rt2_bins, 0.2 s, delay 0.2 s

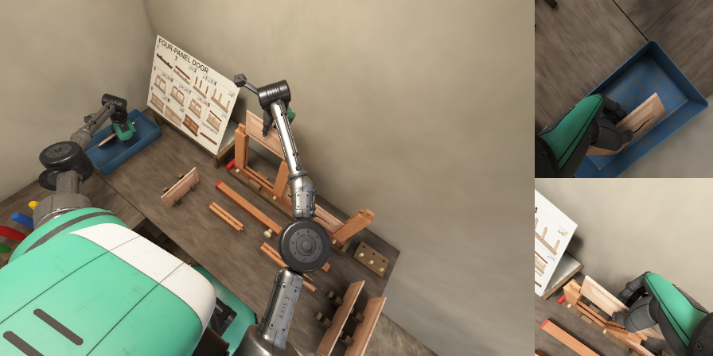R 589 119 385, -15 4 -99, 98 9 -15, 8, tips 18 28 125, 23 51 123, 3 49 120, -10 40 66, -22 39 60. L 358 750 64, -4 74 -68, 14 67 73, 9, tips 16 -35 125, 21 -60 125, 4 -58 123, -10 -40 60, -21 -40 54. Base. Camera 139 -117 964, 45 21 -87, 59 -80 12

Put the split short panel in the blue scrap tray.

0 128 128 127 128 128 128 255 128 128 128 128 128 128 128 128 128 128 128 128 128 128 128 128 125 128 124 128 128 236 127 139 131 128 122 130 128 122 130 128 128 128 128 128 128 128 128 128
